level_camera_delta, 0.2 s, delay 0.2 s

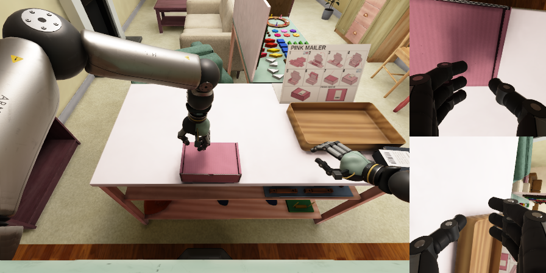R 415 546 344, -36 56 74, -18 -82 54, 30, tips 0 -25 145, 23 23 147, 0 23 147, -23 23 147. L -43 549 402, -13 99 4, -99 -13 1, 29, tips 0 24 145, 23 -23 146, 0 -23 147, -23 -23 146. Base. Head 0 52. Camera 1486, 0 79 62, 100 0 0

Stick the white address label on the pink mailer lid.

R610502486503533499499t500500500i500500500m500500500r500501500 L500501500500500500501t500501500i500500500m500500499r500500500 B500500500 E500500
